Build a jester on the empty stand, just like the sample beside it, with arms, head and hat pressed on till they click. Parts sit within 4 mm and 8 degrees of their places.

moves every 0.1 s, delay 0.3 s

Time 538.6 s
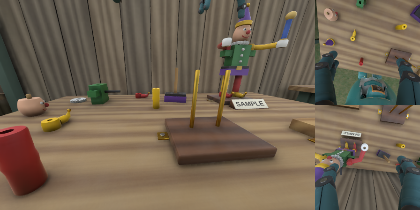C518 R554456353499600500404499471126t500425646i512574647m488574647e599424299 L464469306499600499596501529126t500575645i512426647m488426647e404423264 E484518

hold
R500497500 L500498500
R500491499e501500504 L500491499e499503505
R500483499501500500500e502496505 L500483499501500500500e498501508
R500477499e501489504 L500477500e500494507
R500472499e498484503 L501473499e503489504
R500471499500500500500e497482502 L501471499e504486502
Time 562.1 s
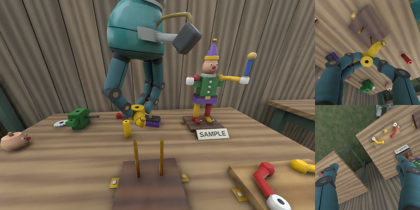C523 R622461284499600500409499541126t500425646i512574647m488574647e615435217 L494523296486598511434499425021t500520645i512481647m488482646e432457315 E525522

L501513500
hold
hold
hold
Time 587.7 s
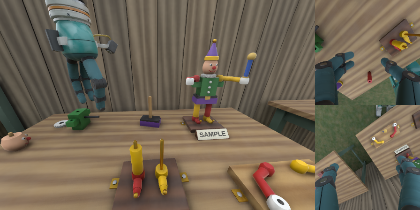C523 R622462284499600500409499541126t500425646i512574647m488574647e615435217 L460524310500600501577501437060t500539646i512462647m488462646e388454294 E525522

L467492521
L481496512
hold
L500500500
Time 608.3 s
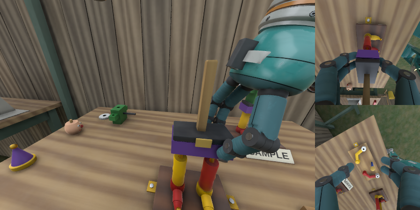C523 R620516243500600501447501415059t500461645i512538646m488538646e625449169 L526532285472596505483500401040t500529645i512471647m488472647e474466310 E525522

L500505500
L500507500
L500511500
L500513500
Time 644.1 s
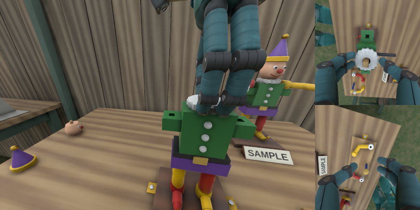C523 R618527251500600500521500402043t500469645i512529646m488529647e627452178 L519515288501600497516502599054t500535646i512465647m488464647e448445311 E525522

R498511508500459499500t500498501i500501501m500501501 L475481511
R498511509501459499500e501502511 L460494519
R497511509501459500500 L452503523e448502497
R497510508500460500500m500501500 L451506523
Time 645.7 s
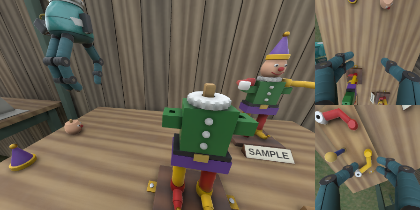C523 R614546265500600500551500586040t500471646i512528647m488528647e629462196 L453515317500600499516501599060t500539646i512462647m488462647e387449290 E525522

L480504510
L493502503
hold
hold
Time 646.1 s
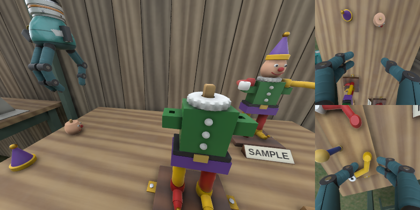C523 R614552266500600500540500592040t500471646i512528647m488528647e629465199 L437518325500600499516501599060t500539646i512462647m488462647e379449281 E525522

hold
hold
R499510500
R498519499
R498522498
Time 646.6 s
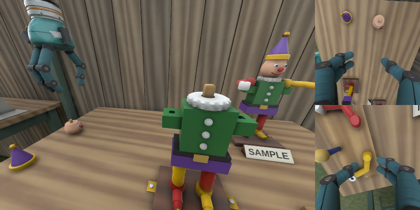C523 R614552266500600500540500592040t500471646i512528647m488528647e629465198 L436518325500600499516501599060t500539646i512462647m488462647e378449280 E525522

R499518499
R500511500
R500504500
hold
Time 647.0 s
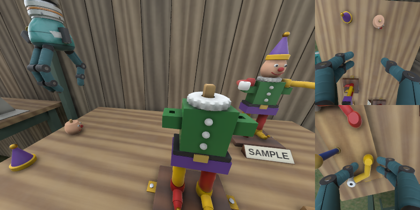C523 R613558265500600500540500592040t500471646i512528647m488528647e629468200 L436518325500600499516501599060t500539646i512462647m488462647e378449280 E525522

hold
Rt500506500i500494500m500495500
hold
Ri500494500m500495500
Rt500506500i500494500m500495500
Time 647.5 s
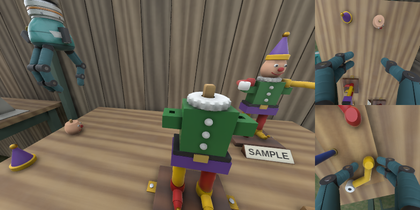C523 R613561265500600500540500592040t500471646i512528647m488527647e629469200 L436518325500600500516501599060t500539646i512462647m488462647e378449280 E525522

Rt500505500i500494500m500495500
Rt500505500i500494500m500495500
Rt500506500i500499499m500494500
Rt500506500m500494500
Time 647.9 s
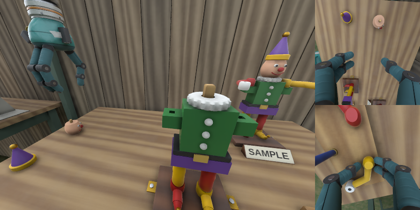C523 R613561265500600500540500592026t500479646i512521647m488521647e629469200 L436518325500600499516501599060t500539646i512462647m488462647e378449280 E525522

Rt500500499m500494500
Rt500506497i500493498m500495498
Rt500518492i500483495m500487494
Rt500529486i500476491m500479490
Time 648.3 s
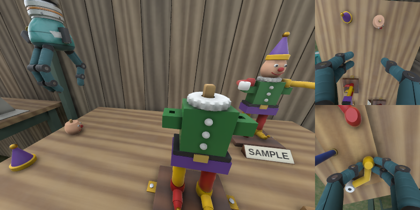C523 R613561265500600500540500592019t500483646i512521647m488516647e629469201 L436518325500600499516501599060t500539646i512462647m488462647e378449280 E525522

R500491500t500531483i500474489m500478489
R499475500
R494461501t500524488i500477491m500482492
R487454504t500520490i500480492m500485493
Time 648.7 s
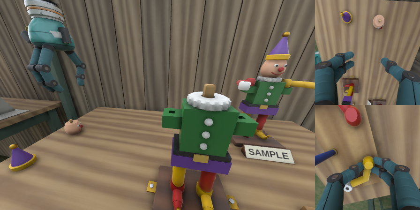C523 R613561265500600500540500592015t500485645i512520647m488514646e629469200 L436518325500600499516501599060t500539646i512462647m488462647e378449280 E525522

R475456506e497481503
R463463509e496484513 L500500500
R456470511i500480493m500485494e495489521
R453475512e494493526
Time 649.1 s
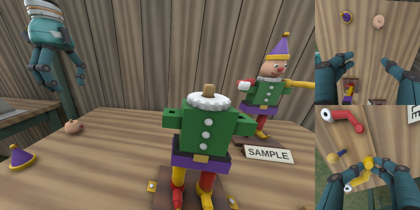C523 R609544266500600501540499592015t500485645i512520647m488514646e629463198 L436518325500600500516501599060t500539646i512462647m488462647e378449280 E525522

R452475513e492492528
R452476512500500501500e489491531
R452476512
R451476512
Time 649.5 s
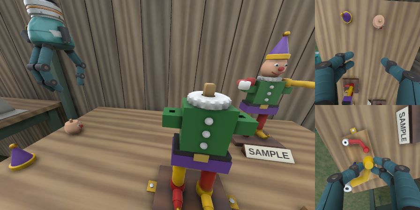C523 R590531271500600501540499592015t500485645i512520647m488514646e627457206 L436518325500600500516501599060t500539646i512462647m488462647e378449280 E525522

R451475512
R452476512
R452476512e475486535
R452475512500500501500e472484533
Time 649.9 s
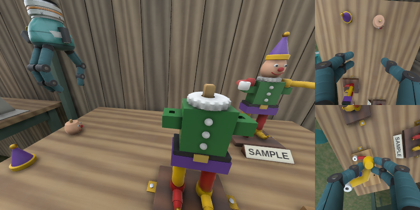C523 R569520276500600501540499592015t500485645i512520647m488514646e621454220 L436518325500600499516501599060t500539646i512462647m488462647e378449280 E525522

R453476512e470485531
R455479511e469487529
R463489509e474492524
R477505506
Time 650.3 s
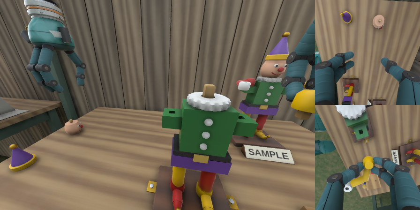C523 R548510280499600501540499592015t500485645i512520647m488514646e610448235 L436518325500600500516501599060t500539646i512462647m488462647e378449280 E525522

R489512503
R497508500
R500502500
hold
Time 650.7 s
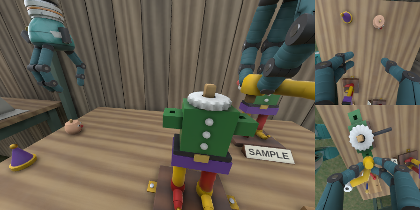C523 R535508284499600501540500592015t500485645i512520647m488514646e600445245 L436518325500600499516501599060t500539646i512462647m488462647e378449280 E525522

R500500500
R500503499501498500500
R500506499502494499500
R500508499501493499500
R500507499
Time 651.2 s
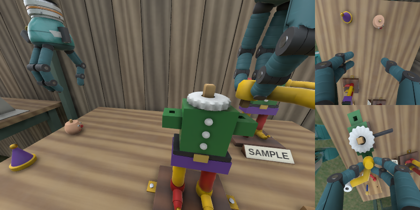C523 R534509284499600501540500592015t500485645i512520647m488514646e599446246 L436518325500600500516501599060t500539646i512462647m488462647e378449280 E525522

R500506500
R500506500
R500507500
R500507500
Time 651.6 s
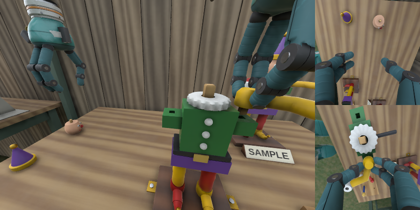C523 R534512283500600502533498594015t500485645i512520647m488514646e599448246 L436518325500600499516501599060t500539646i512462647m488462647e378449280 E525522

R500508500
R500509500
R500509500
R500511499500499500500t500523489i500477491m500482492
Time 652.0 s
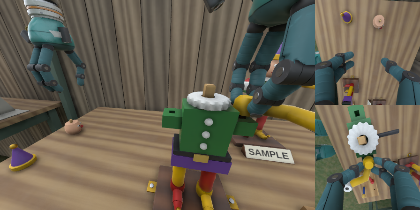C523 R534514284500600502533498594015t500485645i512520647m488514646e599449247 L436518325500600499516501599060t500539646i512462647m488462647e378449280 E525522

R500511500t500525487i500475489m500480491
R500510500t500529484i500474489m500478490
hold
hold
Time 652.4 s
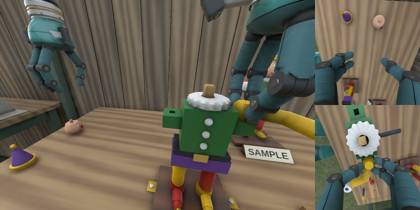C523 R534516284500600503533497594015t500486645i512520647m488514646e600450247 L436518325500600500516501599060t500539646i512462647m488462647e378449281 E525522

R499506500
R499502500500500500500
R499498500
R500496500
R500496500
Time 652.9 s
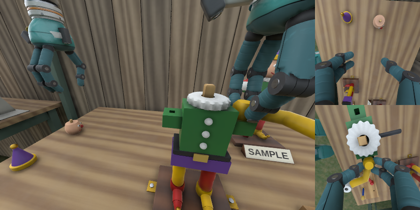C523 R534516284500600503532497595014t500486644i512520646m488514646e600450247 L436518325500600499516501599060t500539646i512462647m488462647e378449281 E525522

Rt500524488i500478492m500482493
Rt500523488
Rt500526486i500476490m500480491
Rt500529483i500473488m500478489
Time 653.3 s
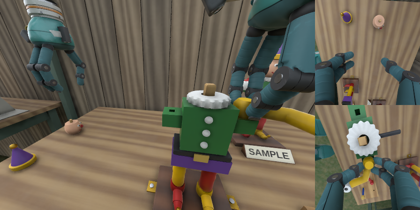C523 R534515283500600504532497595014t500486644i512520647m488514646e600450247 L436518325500600500516500599060t500539646i512462647m488462647e378449280 E525522

Rt500529484
hold
hold
hold
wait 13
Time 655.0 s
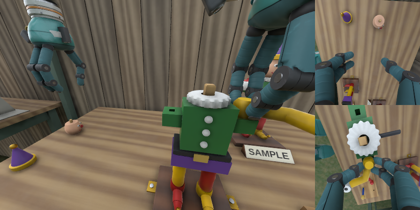C523 R534515283500600504532497595014t500486645i512520647m488514646e600450247 L436518325500600499516501599060t500539646i512462647m488462647e378449280 E525522

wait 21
R500501500t500526486i500475490m500481491
R500503500t500512495i500488496m500491497
Rt500499500i500501500m500501500
Rt500498500i500502500m500502500
Rt500498500i500503500m500503500
Rt500497500i500504500m500503500
Rt500489500i500509500m500511500
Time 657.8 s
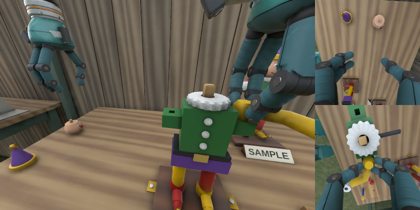C523 R534516283500600504532497595017t500484645i512521647m488515646e600450247 L436518325500600500516501599060t500539646i512462647m488462647e378449280 E525522

R500497500t500489500i500506499
R502484499i500503499m500509500
R506470498500499500500e503482490
R520470494500497500500i500499500
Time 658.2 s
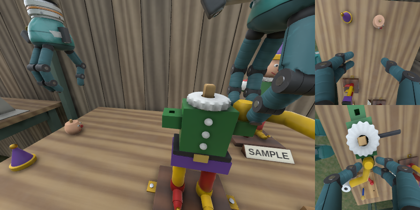C523 R534516283500600504532497595031t500477645i512527647m488521646e600450247 L436518325500600499516501599060t500539646i512462647m488462647e378449280 E525522

R536478490499496500500
R547494487499494500500
R551507487499492500500
R551514487499491500500e529510462
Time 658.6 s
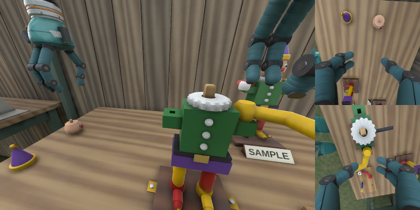C523 R540505282499600504530497595040t500471645i512528646m488528646e603445242 L436518325500600500516501599060t500539646i512462647m488462647e378449280 E525522

R551515487499491499500
R551516487499491499500
R550519487499491499500
R545527489499491499500
